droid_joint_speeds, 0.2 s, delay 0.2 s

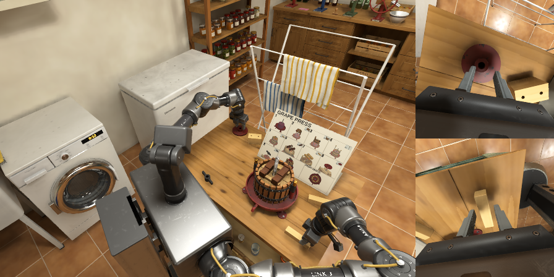R joints 103 39 -116 113 -60 9 58, 473 -229 833, -6 20 -98, -97 -25 1, 41. L joints 97 33 -124 45 -59 17 -51, 701 497 833, 23 9 -97, 34 -94 0, 41. Torso joints 650. Base. Camera -53 -415 1825, 36 64 -68, 84 -53 -6

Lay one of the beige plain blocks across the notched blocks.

[0.00, -0.01, 0.00, 0.01, 0.00, 0.00, 0.01, 0.62, 0.00, 0.00, -0.01, -0.01, 0.01, 0.01, -0.01, 0.63, 0.000, 0.000, 0.000, 0.00]
